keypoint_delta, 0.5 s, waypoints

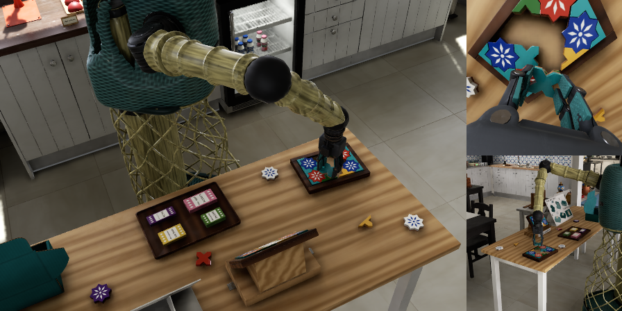R 272 1276 1220, -1 100 0, 78 0 -63, 48. Base. Camera 2134, -4 70 71, 100 6 0

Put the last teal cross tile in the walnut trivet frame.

R538508563505500485499499517 B500500500
